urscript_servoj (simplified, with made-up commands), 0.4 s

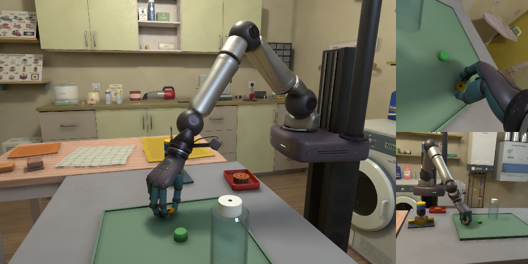R joints -19 50 15 88 19 9 -42, 567 339 845, 0 0 -100, 66 75 0, 25, tips 15 25 125, 24 65 126, 6 65 126, -10 40 66, -21 39 59. Torso joints 664. Base. Camera 549 941 1187, -9 -97 -22, -100 10 0
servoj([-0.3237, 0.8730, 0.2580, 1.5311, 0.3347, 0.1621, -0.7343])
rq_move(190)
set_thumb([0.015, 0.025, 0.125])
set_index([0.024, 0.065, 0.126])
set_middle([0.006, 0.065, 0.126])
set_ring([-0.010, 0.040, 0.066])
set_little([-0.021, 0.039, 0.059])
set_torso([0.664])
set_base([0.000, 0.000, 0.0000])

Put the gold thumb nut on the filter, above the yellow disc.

servoj([-0.3245, 0.8698, 0.2569, 1.5318, 0.3350, 0.1643, -0.7331])
rq_move(237)
set_thumb([0.016, 0.043, 0.120])
set_index([0.023, 0.058, 0.123])
set_middle([0.006, 0.059, 0.123])
set_ring([-0.010, 0.040, 0.063])
set_little([-0.021, 0.039, 0.057])
set_base([0.000, 0.000, 0.0001])
